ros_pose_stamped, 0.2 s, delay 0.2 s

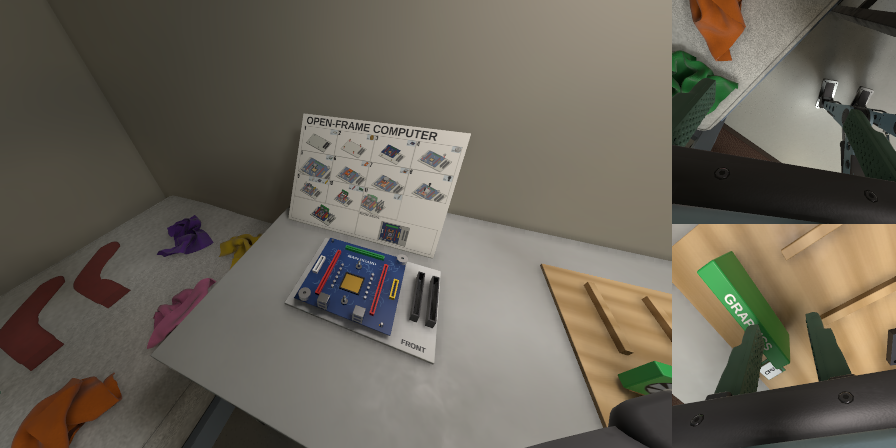R 239 -561 123, 0 0 -100, 66 -75 0, 38. L 358 460 102, -1 0 -100, 0 -100 0, 110. Base. Camera 221 -14 442, 74 -13 -66, -17 -99 0
right_pose: {position: {x: 0.2388, y: -0.5614, z: 0.1231}, orientation: {x: -0.935, y: -0.355, z: -0.002, w: 0.002}}
right_gripper: {position: 0.0375}
left_pose: {position: {x: 0.3578, y: 0.4603, z: 0.1022}, orientation: {x: 1.000, y: 0.000, z: -0.004, w: 0.002}}
left_gripper: {position: 0.1100}
base: {forward: 0.0000, left: 0.0000, turn_left: 0.000}

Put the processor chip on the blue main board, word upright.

right_pose: {position: {x: 0.1451, y: -0.5946, z: 0.1229}, orientation: {x: -0.875, y: -0.484, z: 0.000, w: -0.001}}
left_pose: {position: {x: 0.3579, y: 0.4602, z: 0.1024}, orientation: {x: 1.000, y: 0.000, z: -0.004, w: 0.002}}
base: {forward: 0.0001, left: 0.0000, turn_left: 0.000}
